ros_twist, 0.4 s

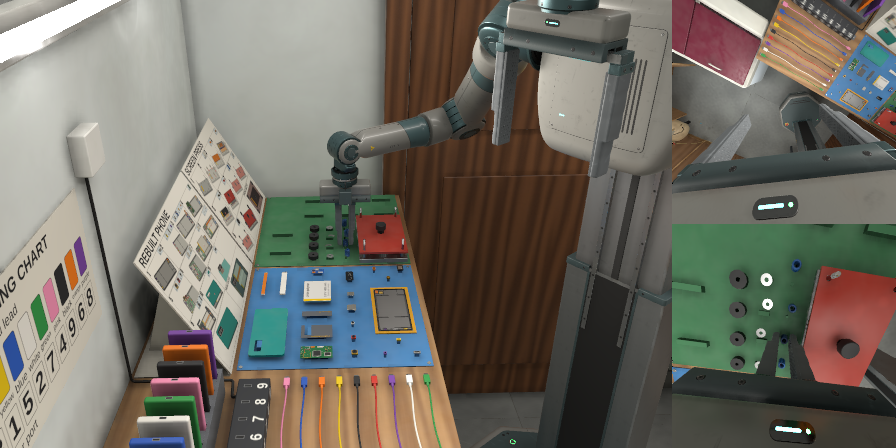R 219 -598 22, 0 0 -100, -80 60 0, 18. L 500 152 562, 0 0 -100, 0 -100 0, 128. Base. Camera 1152 577 843, -54 -70 -46, -79 62 -2

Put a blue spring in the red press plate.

right_twist: {linear: {x: -0.001, y: 0.000, z: 0.013}, angular: {x: 0.00, y: 0.00, z: 0.00}}
right_gripper: {position: 0.000}
left_twist: {linear: {x: 0.000, y: 0.000, z: 0.000}, angular: {x: 0.00, y: 0.00, z: 0.00}}
left_gripper: {position: 0.128}
cmd_vel: {linear: {x: 0.000, y: 0.000}, angular: {z: 0.000}}
